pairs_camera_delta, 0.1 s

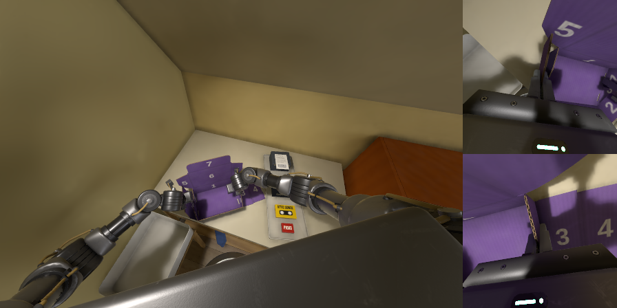R 23 217 928, -7 40 91, 96 -22 17, 2. L -236 233 791, -5 26 96, 95 -28 12, 2. Base. Camera 876, 0 -63 -78

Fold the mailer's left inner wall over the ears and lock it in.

R: position x=+0 y=+6 z=+7 rotation rx=-0.6 ry=+0.1 rz=-0.5 grip=-2 | L: position x=+19 y=-7 z=+4 rotation rx=+1.6 ry=+2.1 rz=-1.0 grip=-2 | base forward=+0 left=+0 turn_left=+0.0
